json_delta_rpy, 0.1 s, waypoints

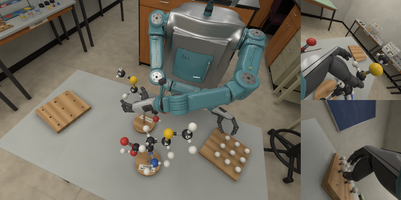R 370 285 63, 58 38 -72, 17 81 56, 35, tips 15 22 124, 24 71 125, 7 72 126. L 497 -193 267, -63 -69 -34, -77 54 34, 88, tips 15 5 125, 24 -98 125, 6 -98 125. Base. Camera 899 14 779, -61 -19 -77, -36 93 5

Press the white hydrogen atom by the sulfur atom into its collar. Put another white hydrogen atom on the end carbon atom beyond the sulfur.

{"right": {"position": {"x": 0.4, "y": 0.4, "z": 0.2}, "rotation": {"roll": 0.0, "pitch": 0.2, "yaw": -0.1}, "grip": 0.35, "thumb": {"thumb_x": 0.1, "thumb_y": -0.2, "thumb_z": 0.0}, "index": {"index_x": 0.0, "index_y": 0.5, "index_z": -0.1}}, "left": {"position": {"x": 0.3, "y": 0.9, "z": 0.6}, "grip": 0.91, "thumb": {"thumb_x": 0.1, "thumb_y": -0.1, "thumb_z": 0.0}, "index": {"index_x": -0.1, "index_y": 0.7, "index_z": 0.6}, "middle": {"middle_x": 0.1, "middle_y": -0.2, "middle_z": 0.0}}, "base": {"forward": 0.0, "left": -0.4, "turn_left": 0.0}}
